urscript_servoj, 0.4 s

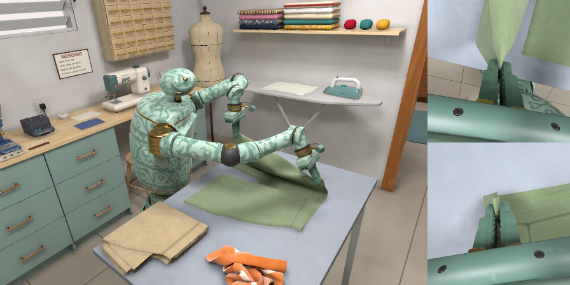R joints 101 19 -79 54 83 -96 92, 769 -229 908, 46 -24 -85, -46 -89 0, 6. L joints 127 11 -85 105 148 -112 104, 412 -18 1016, 4 -3 -100, -46 -89 0, 5. Torso joints 199. Base. Camera 544 -1309 1598, -17 89 -43, 99 16 -5
servoj([1.7680, 0.3308, -1.3790, 0.9351, 1.4474, -1.6825, 1.6023]) # right
rq_move(240) # right
servoj([2.2213, 0.1984, -1.4817, 1.8257, 2.5782, -1.9625, 1.8209]) # left
rq_move(244) # left
set_torso([0.199])
set_base([0.000, 0.000, 0.0000])

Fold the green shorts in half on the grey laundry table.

rq_move(238) # right
rq_move(239) # left
set_base([-0.042, -0.084, 0.0303])
